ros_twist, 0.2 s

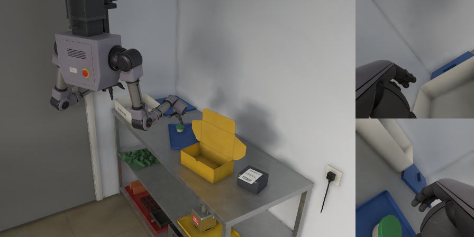R 539 -225 950, 40 -5 -92, 63 74 24, 75, tips 15 2 124, 25 92 126, 5 92 125, -11 40 66, -27 38 59. L 519 301 1034, 49 -10 -87, -85 18 -50, 96, tips 15 12 123, 26 -105 124, 5 -106 125, -16 -106 122, -40 -102 103. Base. Camera -1144 -1204 1876, 78 46 -43, 52 -86 2

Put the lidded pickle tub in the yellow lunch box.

right_twist: {linear: {x: -0.122, y: -0.042, z: -0.056}, angular: {x: -0.66, y: -0.36, z: 1.08}}
right_gripper: {position: 0.075}
right_thumb: {thumb_x: 0.000, thumb_y: 0.000, thumb_z: 0.000}
right_index: {index_x: 0.000, index_y: 0.000, index_z: 0.000}
right_middle: {middle_x: 0.000, middle_y: 0.000, middle_z: 0.000}
right_ring: {ring_x: 0.000, ring_y: 0.000, ring_z: 0.000}
right_little: {little_x: 0.000, little_y: 0.000, little_z: 0.000}
left_twist: {linear: {x: 0.000, y: 0.000, z: 0.000}, angular: {x: 0.00, y: 0.00, z: 0.00}}
left_gripper: {position: 0.096}
left_thumb: {thumb_x: 0.000, thumb_y: 0.000, thumb_z: 0.000}
left_index: {index_x: 0.000, index_y: 0.000, index_z: 0.000}
left_middle: {middle_x: 0.000, middle_y: 0.000, middle_z: 0.000}
left_ring: {ring_x: 0.000, ring_y: 0.000, ring_z: 0.000}
left_little: {little_x: 0.000, little_y: 0.000, little_z: 0.000}
cmd_vel: {linear: {x: 0.000, y: 0.000}, angular: {z: 0.00}}
